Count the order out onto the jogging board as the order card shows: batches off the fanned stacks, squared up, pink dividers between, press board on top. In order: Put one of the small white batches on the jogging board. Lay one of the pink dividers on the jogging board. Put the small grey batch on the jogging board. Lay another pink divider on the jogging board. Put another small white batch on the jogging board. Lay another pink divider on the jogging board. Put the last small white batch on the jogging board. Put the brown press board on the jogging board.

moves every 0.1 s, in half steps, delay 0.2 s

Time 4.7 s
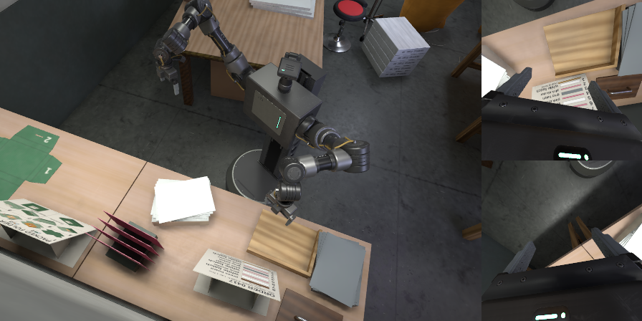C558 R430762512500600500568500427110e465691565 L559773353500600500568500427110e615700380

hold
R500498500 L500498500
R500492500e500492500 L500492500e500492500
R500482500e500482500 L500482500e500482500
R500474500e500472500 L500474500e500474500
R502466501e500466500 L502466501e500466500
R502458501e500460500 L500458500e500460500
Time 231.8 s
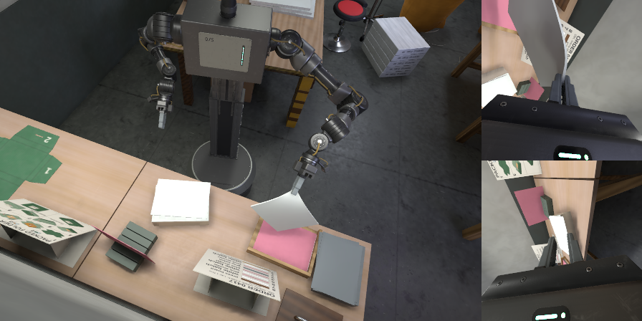C558 R420797473491550414505586550022e396745585 L572746357467556424509422438004e636720456

L556512421504462501500
L552506428506464502500
L547504435508464502500
L539502447509466505500
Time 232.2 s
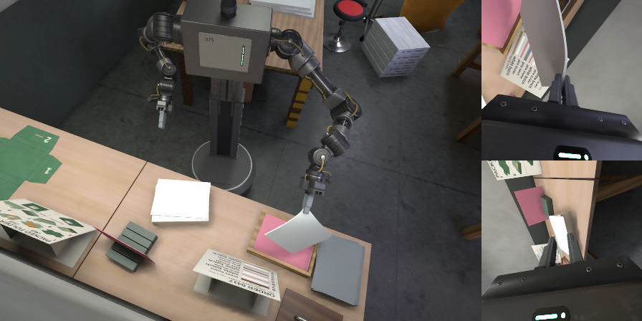C558 R420797473491550414505586550022e396745585 L583749341486558420525424440004e628722448

L531500459509472505500
L523498474507480504500
L514498483505486504500
hold
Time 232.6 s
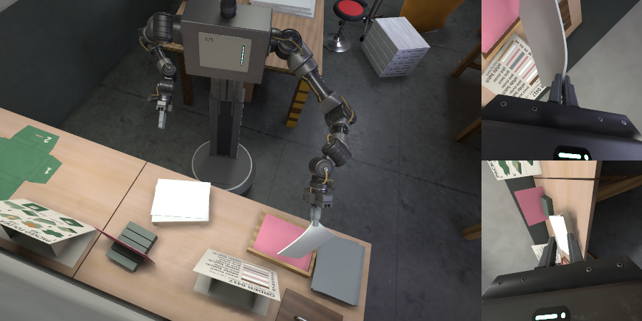C558 R420797473491550414505586550022e396745585 L590750332500564423539429441004e621720440

hold
hold
hold
hold
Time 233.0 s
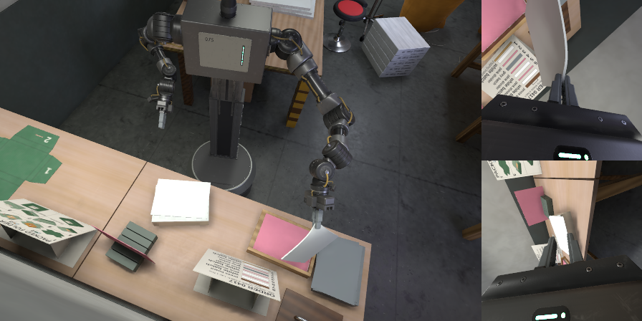C558 R420797473491550414505586550022e396745585 L590750331501564423540430442004e620720439

hold
hold
hold
hold
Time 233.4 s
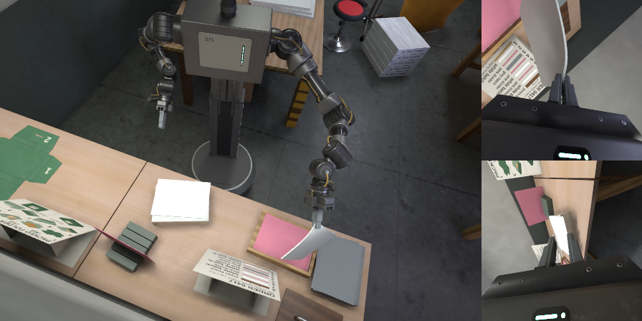C558 R420797473491550414505586550022e396745585 L590750331501564423540430442004e620720439

hold
hold
hold
hold
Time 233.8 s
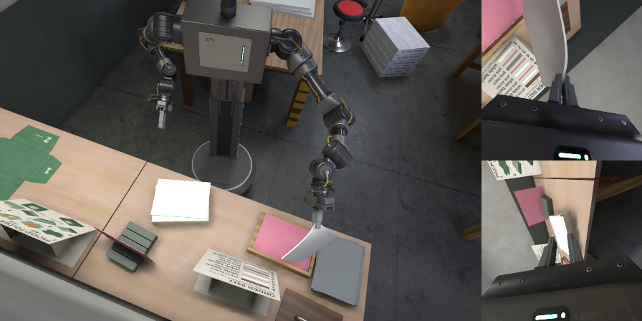C558 R420797473491550414505586550022e396745585 L590750331501564423540430442004e620720439

hold
hold
hold
hold
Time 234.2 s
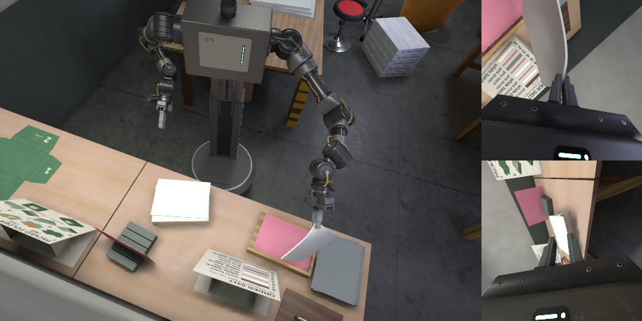C558 R420797473491550414505586550022e396745585 L590750331501564423540430442004e620720439

L500508500
L500518500
L499538502500498500500
L499550504
